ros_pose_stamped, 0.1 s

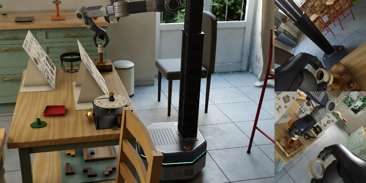R 414 -159 1091, 0 0 -100, 94 34 0, 53, tips 15 10 124, 23 78 125, 6 78 125, -10 43 56, -22 42 50. L 506 36 968, 0 -1 -100, 100 5 0, 32, tips 14 -24 124, 24 -70 125, 6 -71 125, -10 -43 56, -22 -42 51. Base. Camera 577 2427 1576, -12 -92 -36, -99 13 1
right_pose: {position: {x: 0.4138, y: -0.1592, z: 1.0914}, orientation: {x: 0.573, y: 0.820, z: -0.001, w: 0.001}}
right_gripper: {position: 0.0529}
right_thumb: {thumb_x: 0.0148, thumb_y: 0.0101, thumb_z: 0.1244}
right_index: {index_x: 0.0234, index_y: 0.0780, index_z: 0.1253}
right_middle: {middle_x: 0.0059, middle_y: 0.0781, middle_z: 0.1252}
right_ring: {ring_x: -0.0105, ring_y: 0.0432, ring_z: 0.0557}
right_little: {little_x: -0.0221, little_y: 0.0419, little_z: 0.0505}
left_pose: {position: {x: 0.5064, y: 0.0363, z: 0.9683}, orientation: {x: 0.691, y: 0.723, z: -0.001, w: 0.003}}
left_gripper: {position: 0.0318}
left_thumb: {thumb_x: 0.0136, thumb_y: -0.0236, thumb_z: 0.1237}
left_index: {index_x: 0.0242, index_y: -0.0702, index_z: 0.1247}
left_middle: {middle_x: 0.0062, middle_y: -0.0707, middle_z: 0.1245}
left_ring: {ring_x: -0.0098, ring_y: -0.0431, ring_z: 0.0560}
left_little: {little_x: -0.0219, little_y: -0.0423, little_z: 0.0508}
base: {forward: 0.0000, left: 0.0000, turn_left: 0.000}

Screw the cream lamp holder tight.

right_pose: {position: {x: 0.4142, y: -0.1591, z: 1.0914}, orientation: {x: 0.573, y: 0.819, z: -0.001, w: 0.001}}
right_gripper: {position: 0.0379}
right_thumb: {thumb_x: 0.0161, thumb_y: 0.0342, thumb_z: 0.1214}
right_index: {index_x: 0.0224, index_y: 0.0667, index_z: 0.1233}
right_middle: {middle_x: 0.0059, middle_y: 0.0670, middle_z: 0.1226}
right_ring: {ring_x: -0.0107, ring_y: 0.0435, ring_z: 0.0556}
right_little: {little_x: -0.0215, little_y: 0.0411, little_z: 0.0510}
left_pose: {position: {x: 0.5070, y: 0.0371, z: 0.9677}, orientation: {x: 0.687, y: 0.726, z: 0.002, w: 0.005}}
left_gripper: {position: 0.0180}
left_thumb: {thumb_x: 0.0136, thumb_y: -0.0276, thumb_z: 0.1237}
left_index: {index_x: 0.0242, index_y: -0.0682, index_z: 0.1247}
left_middle: {middle_x: 0.0062, middle_y: -0.0688, middle_z: 0.1245}
left_ring: {ring_x: -0.0100, ring_y: -0.0429, ring_z: 0.0559}
left_little: {little_x: -0.0214, little_y: -0.0418, little_z: 0.0510}
base: {forward: 0.0001, left: -0.0001, turn_left: 0.000}
